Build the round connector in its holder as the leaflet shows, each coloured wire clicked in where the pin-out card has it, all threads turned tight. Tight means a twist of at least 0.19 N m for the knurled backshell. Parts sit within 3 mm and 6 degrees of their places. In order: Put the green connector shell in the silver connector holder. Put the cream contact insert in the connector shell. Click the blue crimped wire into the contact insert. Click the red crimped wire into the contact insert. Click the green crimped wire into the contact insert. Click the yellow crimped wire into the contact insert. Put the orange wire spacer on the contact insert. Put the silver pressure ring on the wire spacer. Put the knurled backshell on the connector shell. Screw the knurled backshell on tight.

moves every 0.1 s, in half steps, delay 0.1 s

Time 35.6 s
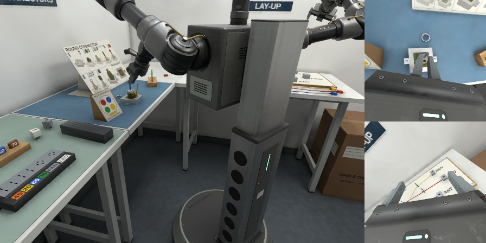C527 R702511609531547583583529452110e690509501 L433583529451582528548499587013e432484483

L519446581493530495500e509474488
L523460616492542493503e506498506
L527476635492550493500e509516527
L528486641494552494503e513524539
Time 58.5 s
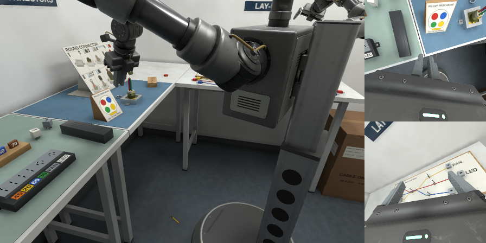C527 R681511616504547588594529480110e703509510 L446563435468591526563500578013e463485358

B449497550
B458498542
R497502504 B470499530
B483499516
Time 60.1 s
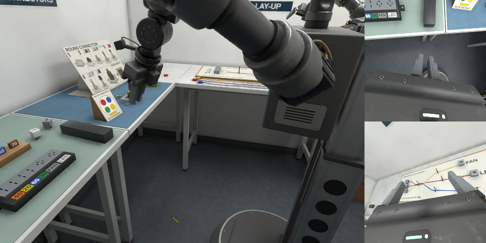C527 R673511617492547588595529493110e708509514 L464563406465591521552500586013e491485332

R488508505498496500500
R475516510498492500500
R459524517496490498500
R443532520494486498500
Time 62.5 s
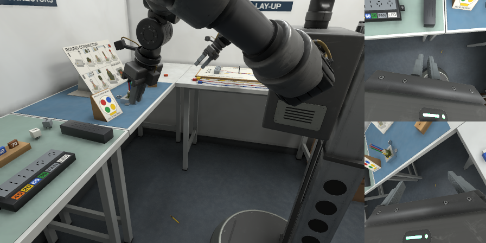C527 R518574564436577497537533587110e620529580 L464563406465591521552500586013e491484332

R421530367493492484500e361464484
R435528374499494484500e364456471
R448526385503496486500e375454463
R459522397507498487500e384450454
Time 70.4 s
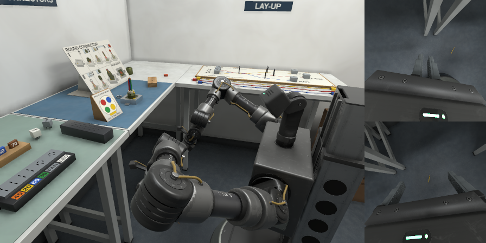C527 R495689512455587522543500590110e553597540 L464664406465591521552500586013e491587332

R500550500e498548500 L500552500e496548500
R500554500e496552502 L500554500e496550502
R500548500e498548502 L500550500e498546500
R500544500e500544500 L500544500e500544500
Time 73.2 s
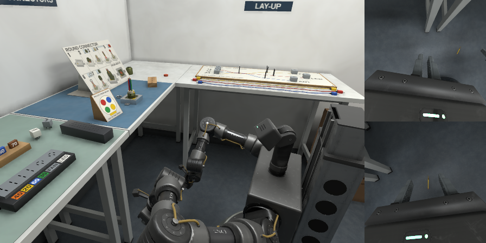C527 R494758510450579535556498583058e536664528 L464696406465591521552500586013e491618332

R497642492509514513485e493652456
R497640492509514515500e516666467
R498638494509514515489e536668475
R500632496509512513500e542646471
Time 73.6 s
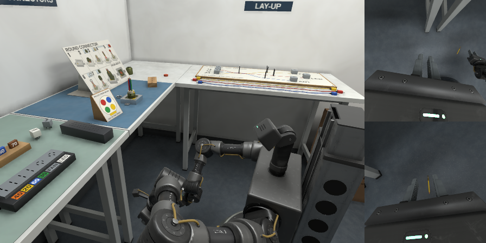C527 R493787509448572545564499577030e538696520 L464696406465591521552500586013e491618332

R500618498507512512500e538614463
R500588498505508510500e526574464
R500560498e518546477
R498532500e514524495
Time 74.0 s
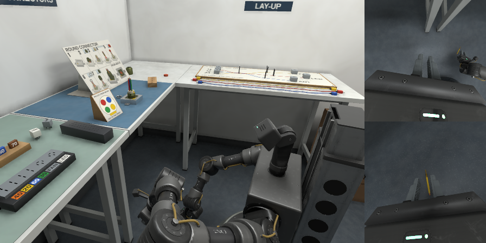C527 R493808508446566552570500572027e544713513 L464696406465591521552500586013e491618332

R500516502e510514503
R500504502e504504506
hold
hold
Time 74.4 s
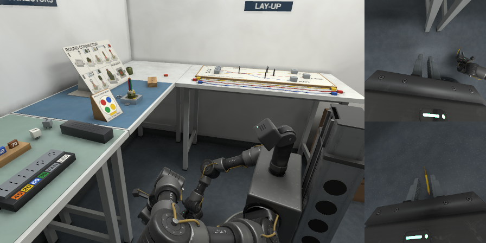C527 R493811508446566552570500572027e545715514 L464696406465591521552500586013e491618332

hold
R498518500
R498534500e509522485
R498544498e515530485
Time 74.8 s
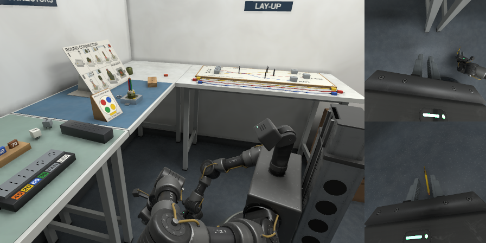C527 R492815508446566552570500572027e546717512 L464696406465591521552500586013e491618332

R498540500e515528483
R500526500
hold
hold
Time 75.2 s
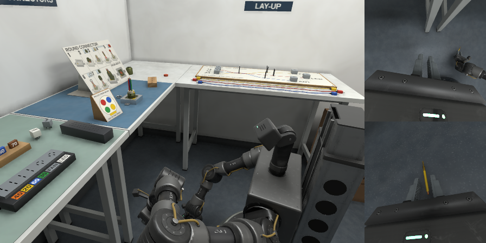C527 R492820508446566552569500572027e548721510 L464696406465591521552500586013e491618332

hold
R500500500
R500504500
R500508500e506510500
R502510500e508512501
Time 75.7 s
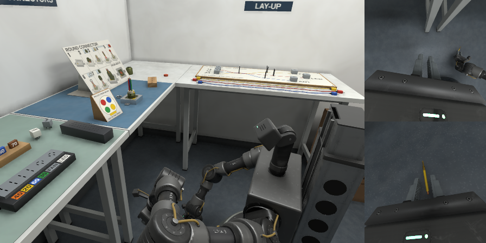C527 R492821508446566552569500572027e548722510 L464696406465591521552500586013e491618332

R502508500e508512503
R500508498e506508498
R500508500e504506496
R500506500e502504496
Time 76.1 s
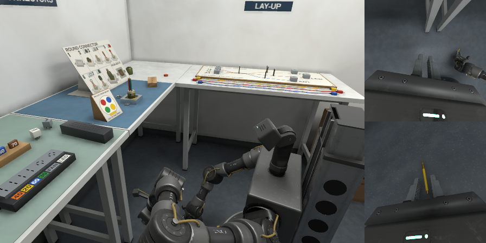C527 R492822508446566552570500572027e549723510 L464696406465591521552500586013e491618332

R500500500
hold
hold
L500498500
hold
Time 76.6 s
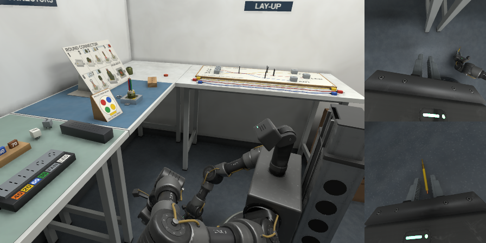C527 R492822508446566552569500572027e549723510 L464696406465591521552500586013e491618332

hold
R500500500500500500473
hold
hold
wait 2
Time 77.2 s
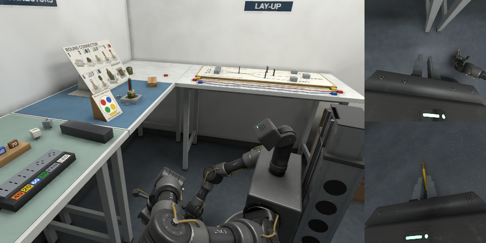C527 R492822508446566552569500572005e549723510 L464696406465591521552500586013e491618332

hold
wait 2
R500482500
R500458500
R500430500494504500500
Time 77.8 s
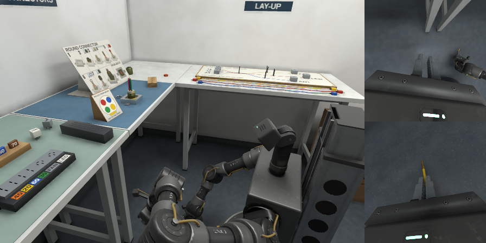C527 R493819508446566552569500572005e549721513 L464696406465591521552500586013e491618332

R500412498486510505500
R499408492473518510500
R497416488459526515500
R497426488453530519500e531484570
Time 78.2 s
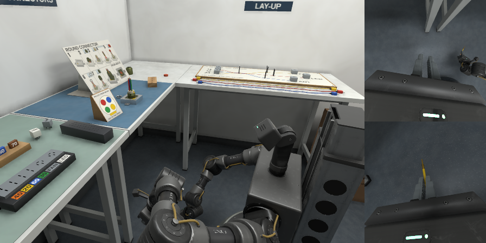C527 R493799506447573544578521559005e552715527 L464696406465591521552500586013e491618332

R499432488451532519500e534490562
R499438486449532520500
R499438484449530520500
R499436484449530520500
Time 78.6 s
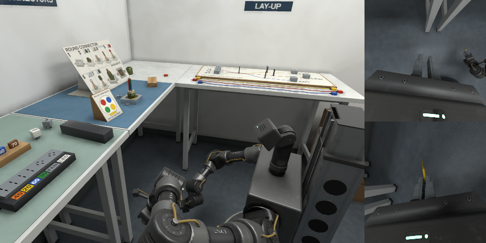C527 R492788503445578531583545533005e559714539 L464696406465591521552500586013e491618332

R499436484451530517500
R497436486451530517500
R497436484451530517500
R497434484451532517500e528500528
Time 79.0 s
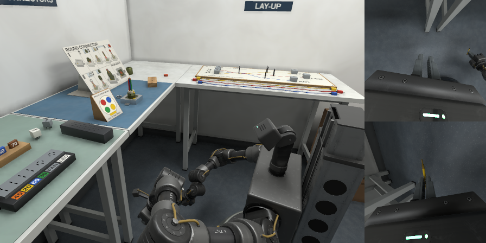C527 R492775500440578516579561496005e567716546 L464696406465591521552500586013e491618332

R499430484451532517500
R499422484451532515500
R499414482449532512500
R499406480448532508500e479458516
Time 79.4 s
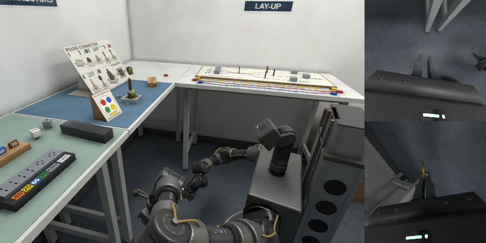C527 R492759497434575503567561457005e571715549 L464696406465591521552500586013e491618332

R499396480448532504500e460412525
R498386478450530498500e446366532
R500380476451528491500e448340532
R502378476453526487500e460322523
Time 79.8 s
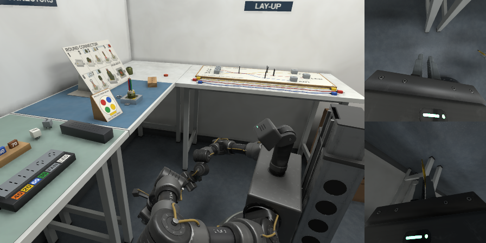C527 R492733491433574489552536423005e562692555 L464696406465591521552500586013e491618332

R502376478455524485500e479334519
R503380480457522485500e497370512
R503390480461520485500e502390506
R501414482469516488500e508420505
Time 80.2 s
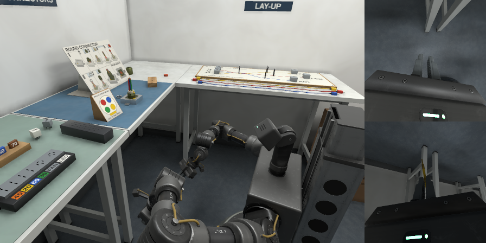C527 R493713488437575479543510410005e560664558 L464696406465591521552500586013e491618332

R499438488477512494500e508450503
R500470494488506497500e506480504
hold
hold
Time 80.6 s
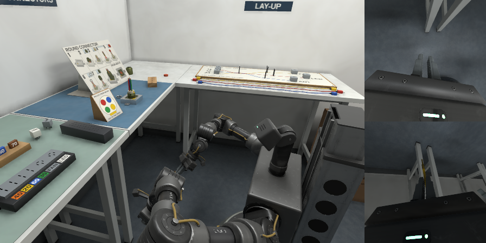C527 R493704486439575474538499408005e561657558 L464696406465591521552500586013e491618332

hold
R500498500 L500498500
R500494500 L500494500
R500486500e500488500 L500486500e500488500
R500480500e500480500 L500480500e500478500
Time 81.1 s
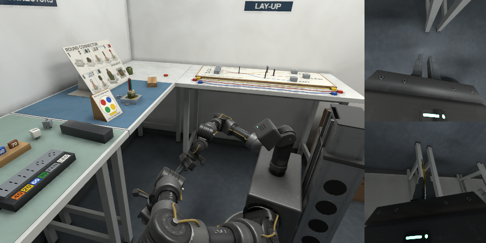C527 R492704486439575474538500408005e561656558 L464695406465591521552500586013e491617332

R500472500e500472500 L500472500e498470500
R502468500e500468500 L500468500e498466500
R500460500e500460500 L500460500e500460500
R500454500e500454500 L502454500e502456500
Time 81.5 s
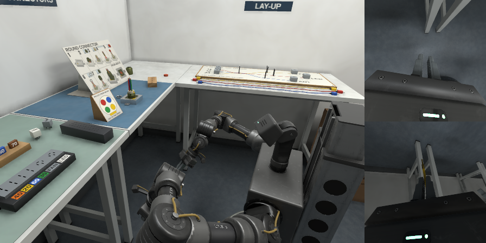C527 R493698486439575474538500408005e561649558 L464689406465591521552500586013e491610332

R500448500e500450500 L500448500e502454500
R500444500e500448500 L500444500e502450500
R502448500e500448500 L500446500e502450500
R500454500e500454500 L500454500e500454500
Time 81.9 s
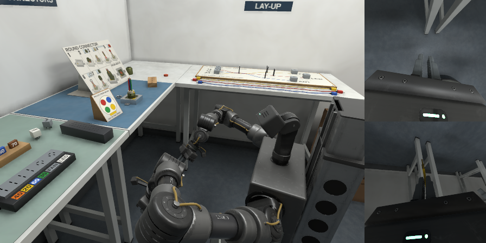C527 R492686486439575474538500408005e561638558 L464677406465591521552500586013e492600332

R500454500e500454500 L500454500e500456500
R500454500e500456500 L500456500e500456500
R500458500e500458500 L500458500e500456500
R500458500e500458500 L500458500e500456500
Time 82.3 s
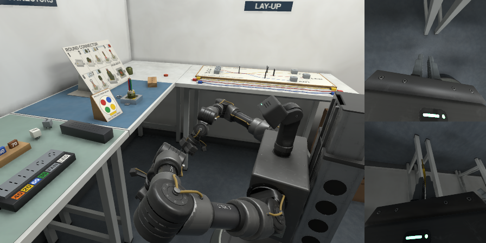C527 R493677486439575474538500408005e561629558 L464669405465591521552500586013e492591332

R500458500e500458500 L500458500e500456500
R502456500e500456500 L500454500e500456500
R500456500e500456500 L500456500e498456500
R500454500e500454500 L500454500e500454500
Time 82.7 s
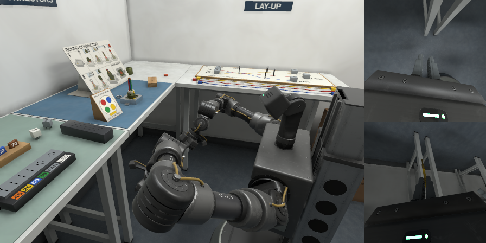C527 R493669486439575474538500408005e561621558 L464660406465591521552500586013e492582332

R500456500e500456500 L502456500e500456500
R502458500e500458500 L502456500e500458500
R500454500e500454500 L500454500e500456500
R500454500e500454500 L500454500e500454500
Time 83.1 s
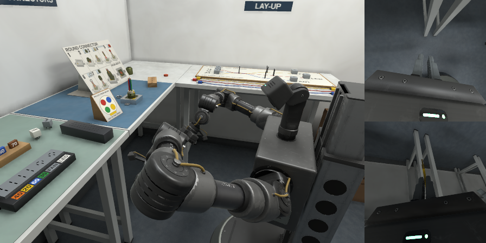C527 R493658486439575474538500408005e561611558 L464650405465591521552500586013e492573332

R500456500e500456500 L500456500e500456502
R500458500e500458500 L500458500e500456502
R500458500e500458500 L500458500e500458500
R500458500e500458500 L500458500e500458500
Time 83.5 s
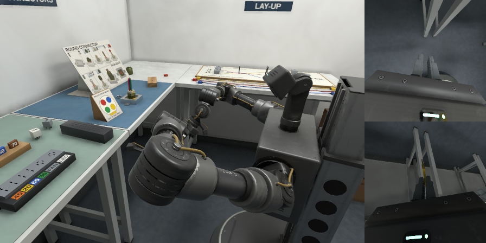C527 R492650486439575474538500408005e561603558 L464641406465591521552500586013e492564332

R500458500e500458500 L500458500e498458500
R500454500e500454500 L500454500e500454500
R500452500e500452500 L500452500e500454500
R502454500e500454500 L500454500e500454500
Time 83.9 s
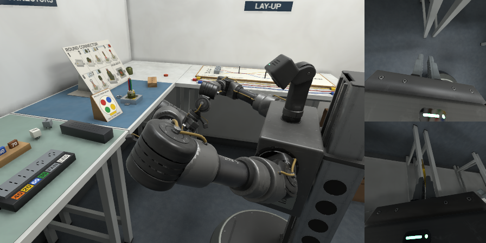C527 R492642486439575474538500408005e561593558 L464633406465591521552500586013e492555332

R500454500e500456500 L500456500e500456500
R500454500e500456500 L500456500e500456500
R500454500e500454500 L500454500e500454500
R502456500e500454500 L502454500e500454500
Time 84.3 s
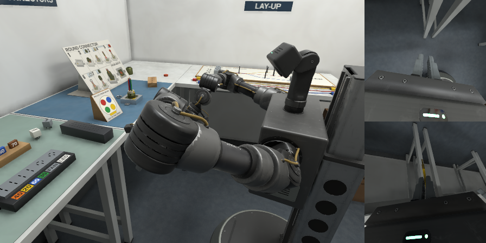C527 R492632486439575474538500408005e561584558 L464624406465591521552500586013e492546332

R500458500e500456500 L502456500e500456500
R500456500e500456500 L500456500e500456500
R500454500e500456500 L500454500e500456500
R500454500e500456500 L500454500e500456500
